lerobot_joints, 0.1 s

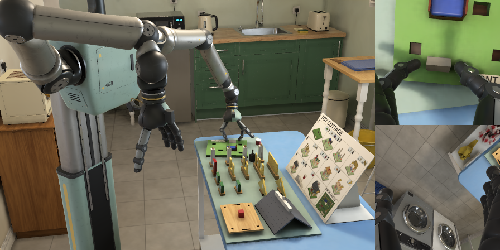R joints 138 40 -129 110 -73 31 62, 496 -253 1242, 0 0 -100, 0 100 0, 126, tips 0 -75 145, 23 74 147, 0 74 147, -23 74 147. L joints 59 87 -144 61 15 46 132, 205 688 847, 24 -35 -90, -87 -50 -4, 48, tips 0 34 145, 23 -99 133, 0 -32 146, -23 -103 129. Torso joints 886. Base. Camera 1115 -977 1722, -54 75 -39, 82 57 -3
{"right_j1.pos": 138.0, "right_j2.pos": 40.3, "right_j3.pos": -129.3, "right_j4.pos": 110.5, "right_j5.pos": -73.2, "right_j6.pos": 30.9, "right_j7.pos": 62.3, "right_grip.pos": 100, "right_thumb_x.pos": 0.0, "right_thumb_y.pos": -75.3, "right_thumb_z.pos": 145.1, "right_index_x.pos": 23.0, "right_index_y.pos": 73.6, "right_index_z.pos": 146.7, "right_middle_x.pos": 0.0, "right_middle_y.pos": 73.6, "right_middle_z.pos": 146.7, "right_ring_x.pos": -23.0, "right_ring_y.pos": 73.6, "right_ring_z.pos": 146.7, "left_j1.pos": 59.0, "left_j2.pos": 86.6, "left_j3.pos": -144.1, "left_j4.pos": 61.3, "left_j5.pos": 15.3, "left_j6.pos": 46.0, "left_j7.pos": 132.3, "left_grip.pos": 38, "left_thumb_x.pos": 0.0, "left_thumb_y.pos": 33.8, "left_thumb_z.pos": 144.9, "left_index_x.pos": 23.0, "left_index_y.pos": -98.6, "left_index_z.pos": 132.7, "left_middle_x.pos": 0.0, "left_middle_y.pos": -31.6, "left_middle_z.pos": 146.4, "left_ring_x.pos": -23.0, "left_ring_y.pos": -102.5, "left_ring_z.pos": 129.2, "t1.pos": 885.7, "forward.pos": 0.0, "left.pos": 0.0, "turn_left.pos": 0.0}

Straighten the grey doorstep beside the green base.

{"right_j1.pos": 138.0, "right_j2.pos": 40.2, "right_j3.pos": -129.3, "right_j4.pos": 110.5, "right_j5.pos": -73.2, "right_j6.pos": 30.9, "right_j7.pos": 62.4, "right_grip.pos": 100, "right_thumb_x.pos": 0.0, "right_thumb_y.pos": -75.3, "right_thumb_z.pos": 145.1, "right_index_x.pos": 23.0, "right_index_y.pos": 73.6, "right_index_z.pos": 146.8, "right_middle_x.pos": 0.0, "right_middle_y.pos": 73.6, "right_middle_z.pos": 146.8, "right_ring_x.pos": -23.0, "right_ring_y.pos": 73.6, "right_ring_z.pos": 146.8, "left_j1.pos": 54.2, "left_j2.pos": 84.9, "left_j3.pos": -143.0, "left_j4.pos": 59.4, "left_j5.pos": 21.1, "left_j6.pos": 45.5, "left_j7.pos": 136.5, "left_grip.pos": 31, "left_thumb_x.pos": 0.0, "left_thumb_y.pos": 28.8, "left_thumb_z.pos": 144.9, "left_index_x.pos": 23.0, "left_index_y.pos": -102.6, "left_index_z.pos": 128.8, "left_middle_x.pos": 0.0, "left_middle_y.pos": -26.6, "left_middle_z.pos": 146.4, "left_ring_x.pos": -23.0, "left_ring_y.pos": -102.7, "left_ring_z.pos": 129.6, "t1.pos": 885.7, "forward.pos": 0.1, "left.pos": -0.1, "turn_left.pos": 0.0}
